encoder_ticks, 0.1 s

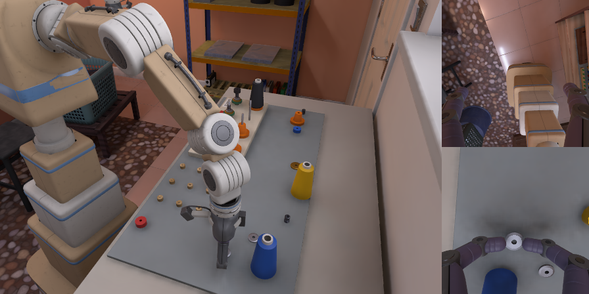R joints 43 112 -118 71 -18 34 40, -44 -744 882, 0 0 -100, 88 48 0, 19, tips 0 -19 129, 0 16 130. L joints 119 3 -121 73 -70 35 -112, 454 133 1057, 0 0 -100, 0 -100 0, 126, tips 0 75 146, 0 -74 147. Torso joints 549. Base. Camera -383 -971 1480, 66 46 -60, 57 -82 0
2537,3321,702,2852,1838,2439,2504,19,0,-19,129,0,16,130,3406,2084,666,2882,1256,2451,779,126,0,75,146,0,-74,147,549,0,0,2048

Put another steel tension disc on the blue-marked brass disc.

2478,3379,796,2930,1794,2421,2496,4,0,-16,129,0,13,129,3406,2084,666,2883,1256,2451,779,126,0,75,146,0,-74,147,549,0,0,2048
